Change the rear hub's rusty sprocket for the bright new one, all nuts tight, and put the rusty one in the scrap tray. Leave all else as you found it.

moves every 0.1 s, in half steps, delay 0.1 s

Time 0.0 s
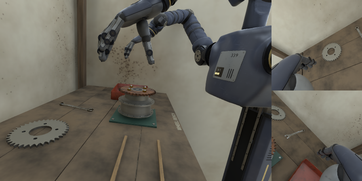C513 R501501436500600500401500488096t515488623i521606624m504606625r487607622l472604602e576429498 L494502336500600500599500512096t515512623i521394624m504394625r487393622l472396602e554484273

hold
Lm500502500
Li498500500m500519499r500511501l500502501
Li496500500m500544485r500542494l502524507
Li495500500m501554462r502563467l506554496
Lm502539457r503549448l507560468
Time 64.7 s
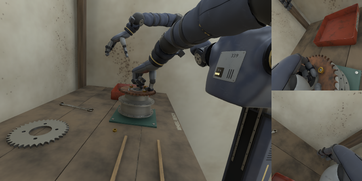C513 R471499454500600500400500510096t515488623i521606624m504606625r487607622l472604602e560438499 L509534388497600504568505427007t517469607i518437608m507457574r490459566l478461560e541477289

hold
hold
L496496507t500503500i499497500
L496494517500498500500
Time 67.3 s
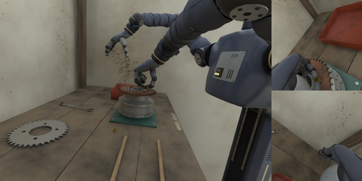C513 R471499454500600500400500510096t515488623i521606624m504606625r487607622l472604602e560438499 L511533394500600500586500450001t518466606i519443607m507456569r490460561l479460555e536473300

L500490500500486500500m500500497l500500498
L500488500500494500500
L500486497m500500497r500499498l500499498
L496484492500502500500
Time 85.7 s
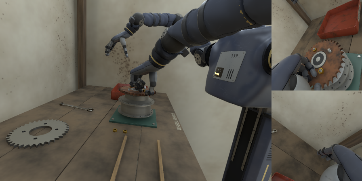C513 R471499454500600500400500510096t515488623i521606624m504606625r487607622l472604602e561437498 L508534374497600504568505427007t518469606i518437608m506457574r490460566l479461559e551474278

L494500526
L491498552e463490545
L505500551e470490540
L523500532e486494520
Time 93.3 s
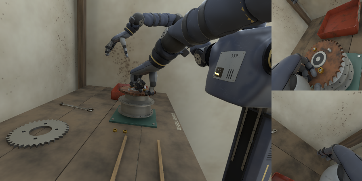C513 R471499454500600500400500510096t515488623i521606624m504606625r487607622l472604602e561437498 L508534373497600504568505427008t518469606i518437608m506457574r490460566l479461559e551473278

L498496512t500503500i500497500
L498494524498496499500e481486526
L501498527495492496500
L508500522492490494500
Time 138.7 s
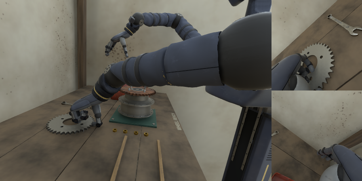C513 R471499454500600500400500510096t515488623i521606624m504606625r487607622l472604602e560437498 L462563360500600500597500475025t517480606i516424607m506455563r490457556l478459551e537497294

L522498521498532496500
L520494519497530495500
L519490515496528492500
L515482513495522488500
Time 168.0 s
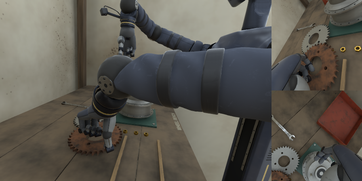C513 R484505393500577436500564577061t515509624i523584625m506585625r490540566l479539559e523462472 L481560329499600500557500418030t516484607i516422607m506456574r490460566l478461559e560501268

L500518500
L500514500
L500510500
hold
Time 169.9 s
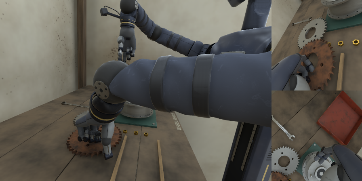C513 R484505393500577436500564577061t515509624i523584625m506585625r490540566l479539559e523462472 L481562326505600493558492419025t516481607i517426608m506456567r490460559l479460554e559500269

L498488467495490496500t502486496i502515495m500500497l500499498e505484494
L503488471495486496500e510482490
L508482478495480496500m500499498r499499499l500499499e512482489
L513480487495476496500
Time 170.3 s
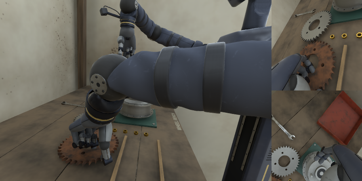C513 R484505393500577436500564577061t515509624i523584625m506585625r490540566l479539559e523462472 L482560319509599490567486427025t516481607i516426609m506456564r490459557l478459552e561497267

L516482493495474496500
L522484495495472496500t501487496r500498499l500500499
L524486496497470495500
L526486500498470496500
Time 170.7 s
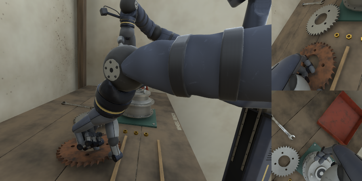C513 R484505393500577436500564577061t515509624i523584625m506585625r490540566l479539559e523462472 L486558317516598488580480443025t517481607i516425609m506455563r490457556l478458551e563494265

L532488503498470496500
L536488504497470497500
L539488503498470499500
L543490504500472497500
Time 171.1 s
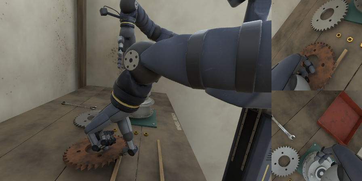C513 R484505393500577436500564577061t515509624i523584625m506585625r490540566l479539559e523462472 L494556318522597491590476464025t517480607i516425610m506455563r490457556l478458551e567492263

L546492504500474497500e519490490
L547492503500476497500e523490488
L549492504500480500500t500488497i503516492e527494486
L550492502500486500500
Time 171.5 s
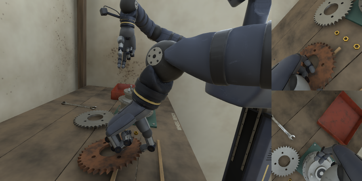C513 R484505393500577436500564577061t515509624i523584625m506585625r490540566l479539559e523462472 L505555318526596494594473481025t517480607i516425610m506455563r490457556l478458551e572491260

L548492501500490500500
R502498501 L545494498500492500500
L541496500500494503500
L534502500502496507500
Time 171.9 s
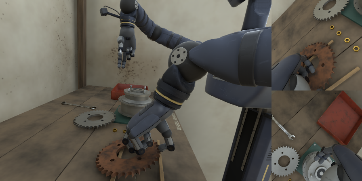C513 R484505393500577436500564577061t515509624i523584625m506585625r490540566l479539559e523462472 L515555318526596496596474487025t517481607i516425610m506455563r490457556l478458551e579491257

L527508499503500513500
L520512498502500520500
L513514500502500523500
L508516499504500524500
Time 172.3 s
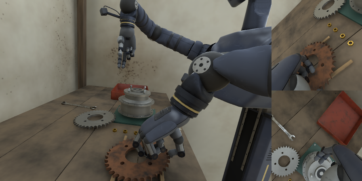C513 R484505393500577436500564577061t515509624i523584625m506585625r490540566l479539559e523462472 L519558318515599498598485487026t517481607i516426609m506455563r490457556l478458551e587493254

L506514499502500523500
L504510501502500517500
L504504501503500513500
L503504503501500508500
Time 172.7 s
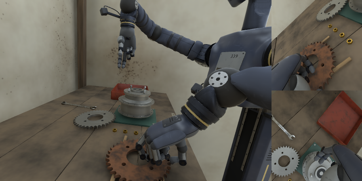C513 R484504393500577436500564577061t515509624i523584625m506585625r490540566l479539559e523462472 L519561318502600500599498487026t517481606i516425609m506455563r490457556l478458551e592495253

L502504501
hold
hold
L500496500
hold
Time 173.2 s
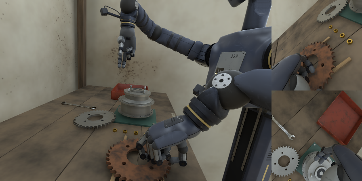C513 R484505393500577436500564577061t515509624i523584625m506585625r490540566l479539559e523462472 L519561318502600500599498487026t517481606i516426609m506455563r490457556l478458551e592495253

Lt500488498i503516491
hold
L502496501502500501500
hold
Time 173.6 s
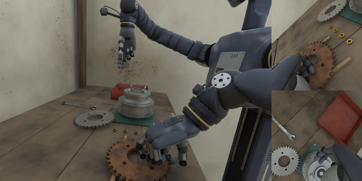C513 R484505393500577436500564577061t515509624i523584625m506585625r490540566l479539559e523462472 L519561318503600500599497487026t516481607i516426609m506455563r490457556l478458551e592495253

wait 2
L500500500499500502500t500491499i502512495
Lt500497500i501504499
Lt499501500i500499500
Lt499502501i500498500
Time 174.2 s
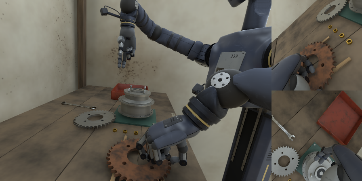C513 R484504393500577436500564577061t515509624i523584625m506585625r490540566l479539559e523462472 L519561318503600500599497487027t516482606i516425610m506455563r490457556l478458551e592495253

Lt499504502i499497499
Lt500503502
L502500501499500502500i500498500m500500501
L502490501t501499499i500499499m500501505r500500503l500501501
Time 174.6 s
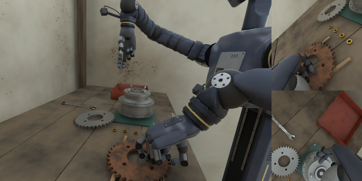C513 R484505393500577436500564577061t515509624i523584625m506585625r490540566l479539559e523462472 L519561318502600500599498487032t515485608i516422609m506455563r490457556l478458551e592495253

L502478501m500502507r500502506l501502505
L500466500i500500499m500501507r500504505l501502504
L500456500m500500506r500502505l501501506
L500448500r500499503
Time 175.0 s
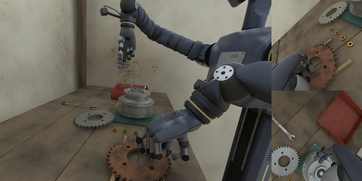C513 R484505393500577436500564577061t515509624i523584625m506585625r490540566l479539559e523462472 L519555318502600499599498487030t516484607i516421608m506457571r490460561l478460555e593493253

L500448500r500499503l500500504
L500458500m500500501r500500502
L502474501
L500488500r500501501
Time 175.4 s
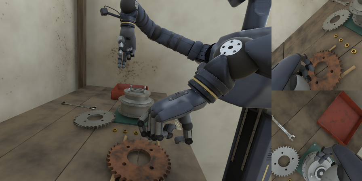C513 R484505393500577436500564577061t515509624i523584625m506585625r490540566l479539559e523462472 L519545318502600499599498487030t516484607i516422608m506457574r490459565l478461559e594491253

L500496500
hold
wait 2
Lt500502504i500497506m500500505
Lt502510513i502487515m499496523
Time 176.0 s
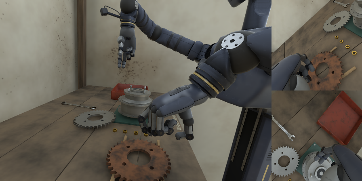C513 R484505393500577436500564577061t515509624i523584625m506585625r490540566l479539559e523462472 L519544318502600499599498487031t516484608i516420610m506457575r490460566l478461560e594491253

Lt500519515i503478515m499474543
Lt497524510i506481509m500450542
L500500500t499517504i506489502m501443525
Lt499508500i505496500m501469507
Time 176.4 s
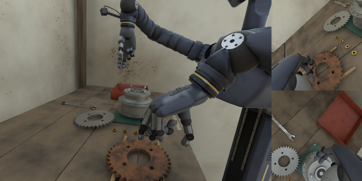C513 R484505393500577436500564577061t515509624i523584625m506585625r490540566l479539559e523462472 L519544318502600499599498487084t515507624i520397625m505420623r490460566l478461560e594491253

Lt500503500m501484500
hold
B500500502
Lm500498500 B500500512
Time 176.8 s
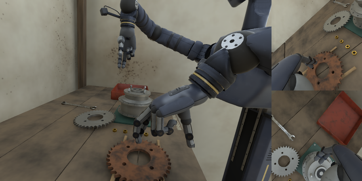C513 R484505393500577436500564577061t515509624i523584625m506585625r490540566l479539559e523462472 L519544318502600499599498487096t515512623i524395624m506395625r490460566l478461560e594491253

B500500530
R501500496 L503500497 B500500546
L502500494502500501500 B500500554
B500500552
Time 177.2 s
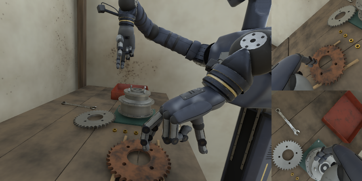C513 R484505379507576436492564576061t515509624i523584625m506585625r490540566l479539559e514462459 L527544308502600499600498497096t515512623i524394624m506394626r490460566l478461560e612491250

B500500542
B500500525
hold
R498500506 L498500506
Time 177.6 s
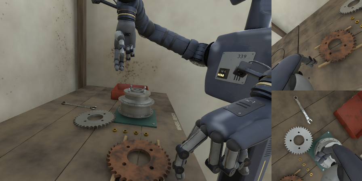C513 R487505364513577437484564575061t515509624i523584625m506585625r490540566l479539559e508462450 L537544298501600500600499508096t515512623i524394624m506394626r490460566l478461560e624491250

L497500503
hold
hold
hold
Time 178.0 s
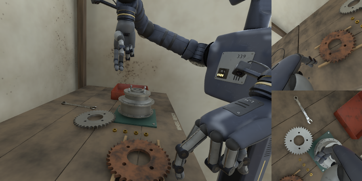C513 R486505365513577437484564575061t515509624i523584625m506585625r490540566l479539559e509462450 L536544299502600500600498508096t515512623i524394624m506394626r490460566l478461560e623491250

hold
R504504495 L494496501503492497500t500488502i500509501m500508500
R511508486500502500500 L488492498507482495500t500483502i500514501m500512500
R520514475 L481484495512468492500t500486501i500513500m500511500
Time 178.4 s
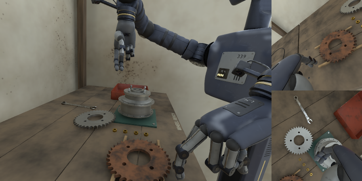C513 R488505363513577437485564575061t515509624i523584625m506585625r490540566l479539559e509462449 L535544299503600503599496514084t515502625i524404626m506401626r490460566l478461560e621491250

R527518468500504500500 L475480492517458486500t500490500i500511500m500511500
R530520463500504500500 L472478493518452484500t500498499i500505500m500511500
R532522461500504500500 L469476493518448484500t500496500i500504500m500505500
R533522460500504500500 L469474493520446482500t500499500i499500500m500500499
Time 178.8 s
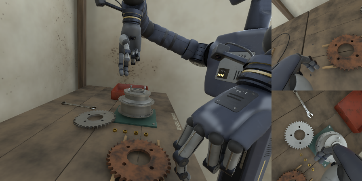C513 R493509357511577437487564576061t515509624i523584625m506585625r490540566l479539559e508463444 L530539298510598517589484542065t516494624i524414626m506413626r490460566l478461560e611489251

R532522461500504500500 L471474491521446484500t500492500i500504500m500502499r500500499l501500499
R532522461500504500500e502496466 L472478493521446484500t499499500i500501500m500503500r500499500l501500500e455484507
R533522460498504499500e509480464 L471480494520448482500t500494500i500504500m500504500r500500499l500500499e454482509
R529524462498504499500e518458463 L467486499518448484500t500502500i500499500m500501501r500500501l500500501
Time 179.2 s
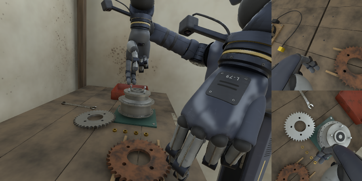C513 R501515347509577436490564576061t515509624i523584625m506585625r490540566l479539559e508462436 L523533297511591539558462572058t515489625i524416625m506416625r490460566l479461559e601486253

R523528469500504500500e524450465 L465494505518446484500i500499500
R513532477e518466468 L464502509520446482500m500499500
R506538484e509488476 L463508511521448484500
R499544486e502502478 L463510514520450485500
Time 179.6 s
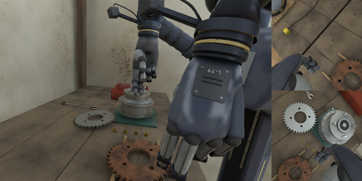C513 R504521341508577436491564576061t515509624i523584625m506585625r490540566l479539559e512455429 L516533299504584554524447581060t515490625i524416625m506416625r490460566l479461560e590486256

R499546486e499510479 L466508513517454486500
R500544487e498512480 L474506510512464489500
R500538490e498510483 L485504506508476494500
R501528493e499508486 L493500502
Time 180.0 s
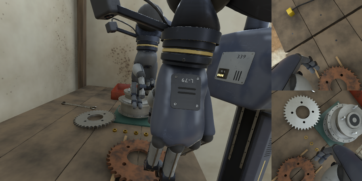C513 R504532338508577436491564576061t515509624i523584625m506585625r490540566l479539559e512457424 L508535302493577563492436577060t515490625i524416625m506415625r490460566l479461560e584487259

R501520496e499506492 L497498500503498500500
R500510497
L502500501
hold
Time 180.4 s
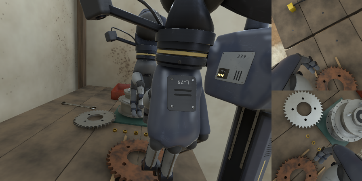C513 R504535337508577436491564576061t515509624i523584625m506585625r490540566l479539559e512458423 L508534302493576564491435576060t515490625i524416625m506415625r490460566l479461560e584487259

hold
R502510501 L500510500
R502524501e501502496 L500524500
R500542503e502502488 L500542503
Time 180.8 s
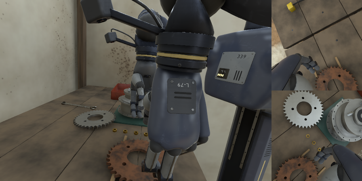C513 R504537337508577436491564576061t515509624i523584625m506585625r490540566l479539559e512458422 L508537302493576564491436576060t515490625i524416625m506415625r490460566l479461560e584488259

R500552500e501506483 L502554504
R502556501e500510482 L502558504
R502552501e501510480 L500554503
R501542498e501510483 L499540504
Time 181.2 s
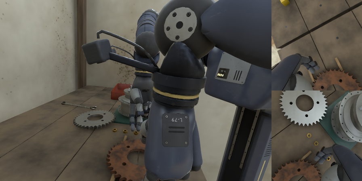C513 R504549337508577436491564576061t515509624i523584625m506585625r490540566l479539559e512460418 L508549303493576564491435576060t515490625i524416625m506415625r490460566l479461560e584493259

R501528496e501510486 L501528506
R501516493 L501516508
R500508490 L500508513
R503502487 L499504514
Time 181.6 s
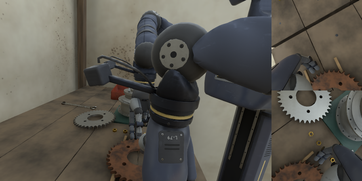C513 R504553335508577436491564576061t515509624i523584625m506584625r490540566l479539559e512462415 L508553305493576564491436576060t515490625i524416625m506415625r490460566l479461560e583495260

R503502484 L497502516
R501502483 L497500516
R501502483i501501500 L498500519500500500500
R503502484 L498502519
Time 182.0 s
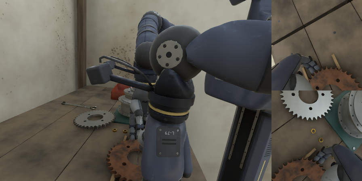C513 R505553333507578437491563577063t515509624i523587625m506587625r490540566l479539559e513463413 L508553307492577563491437577064t515490625i524412625m506411625r490460566l479461560e581495260

R503502484 L498504519m500503500
R501500486m500497501 L497502516i500504500m500506500
R501498486m500495501 L499498514i500506500m500507500
R500488487i500495501m500493500 L499490514i500507501m500508500
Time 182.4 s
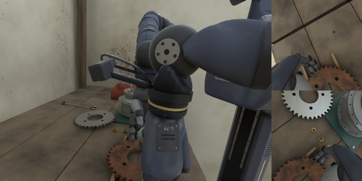C513 R505553332507578438491562578066t515509624i524589625m507590625r490540566l479539559e513463412 L508552308492578562491437577066t515491625i524410625m506410625r490460566l479461560e581494261

R500478490i500493501m500492500 L497478513i500509501m500510500
R500466490i500491501m500490500 L497464513i500511501m500512500
R499456492i500489501m499488500 L494456513i500512500m500513499
R488448490i499487501m499486499 L484450513i499513500m499514499
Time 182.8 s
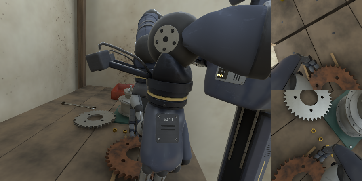C513 R504546332508578438491562578067t515509624i524591625m507591626r490540566l479539559e513460413 L507545308492578563490437577065t515491625i525411625m507410626r490460566l479461560e580492261

R473448488494498501500i499486500m499485498e504484508 L471450513504500501500i499513500m499514499
R459450487494496501500i499485500m499484498e502490504 L459452513504498501500i499513500m499514499
R450450488494494501500i499485499m499484498e499498502 L450452516504498501500i499514500m499515499
R449448487i499485499m499484498 L448450516503498503500i499514499
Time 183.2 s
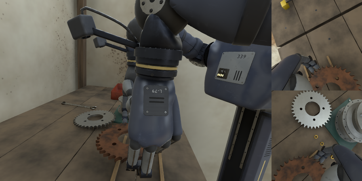C513 R494536333509578438489562577064t515509624i524588625m506588625r490540566l479539559e514458415 L498536307491578562488437577064t515491625i524412625m506412626r490460566l479461560e574488265

R449448487494496501500i499485499m500484498 L446450518503498503500i499515499m500515498
R450450485494494501500i499485499m500484498 L446450518504498501500m500515498
R450450485 L446450518506498502500i499514499m500515498
R451450483493496499500 L446450518505498504500i499514499
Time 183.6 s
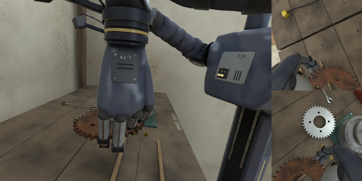C513 R483527333510578439487562577062t515509624i524586625m506586625r490540566l479539559e513459414 L488527307490578562486437577062t515491625i524414625m506414625r490460566l479461560e566484272

R451452483493494499500i499486500m500485498 L445450520505498504500i499514499m500515498
R454454483494494501500 L448452522505498504500e461472548
R460456483494496501500 L452456520505498504500e459472549
R473464483494496501500 L464464519i499514500m499514498e471478541
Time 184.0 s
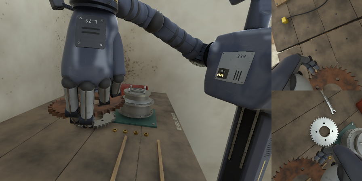C513 R470517332512578439485562577061t515509624i524585626m507585625r490540566l479539559e514462409 L476517306487578561483437576061t515491625i524415625m507415625r490460566l479461560e557478282

R486476483i499486499 L475476521e480488530
R498488483e500514487 L488486521
Ri499486499m499485499 L495490522504502501500i499514499
R508496484
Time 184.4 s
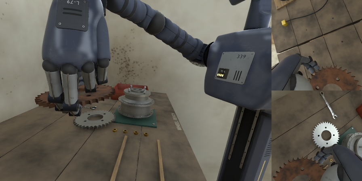C513 R468515332512578439484562577061t515509624i524585625m507585625r490540566l479539559e515464406 L474515306487578561483438576061t515491625i524415626m506415625r490460566l479461560e555476286

hold
Li499514499
hold
R512496479 L497494526
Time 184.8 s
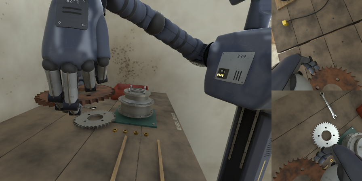C513 R468515332512578439484562577061t515509624i524584625m506585626r490540566l479539559e515464406 L474515306487578561483438576060t515491625i524415625m506415625r490460566l479461560e555476286

R512496476494498498500m499486498 L496494527
L497494529i499515499
Lm500514499
hold
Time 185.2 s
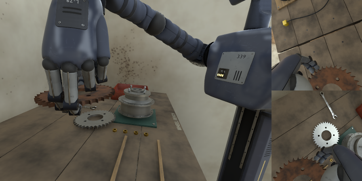C513 R468515332512579440485562577062t515509624i524585625m506586626r490540566l479539559e515465405 L474515306487579560482438577062t515491625i524414625m506414625r490460566l479461560e555476286

Rm500484497 Li499516499
hold
L496496527m500516498 B500500499
Li499517499 B499500493
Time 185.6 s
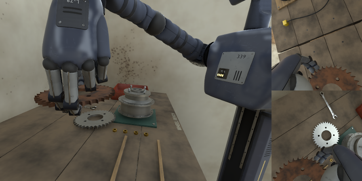C513 R468515332512579440485562577061t515509624i524585625m506585625r490540566l479539559e515465405 L474515307487579560482438577062t515491625i524414625m506414626r490460566l479461560e555476286

B497500483
B495500472
R513496485i499485499 L496492533i499518499m500517498 B494500462
R511496486m499484497 B493500454
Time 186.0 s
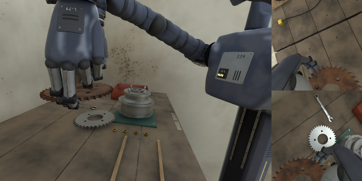C513 R465515344508579439491562578061t515509624i524585625m506585625r490540566l479539559e518465414 L469515318492579561488438578062t515491625i524414625m507414625r490460566l479461560e548476292

L497494532m499517497 B491500446
Li498518498m499517497 B490501439
Rm500484498 B489501432
L505494532 B488501428
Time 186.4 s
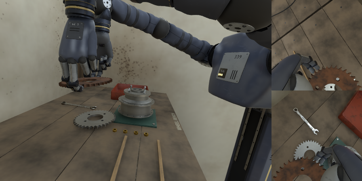C513 R464515380494579439507562578061t515509624i524585625m506585625r490540566l479539559e528465434 L462516353505579561505438579060t515491625i524415625m506415625r490460566l479461560e535476308

R507496479 B487501425
L507494529 B487501422
B487501421
B487501421
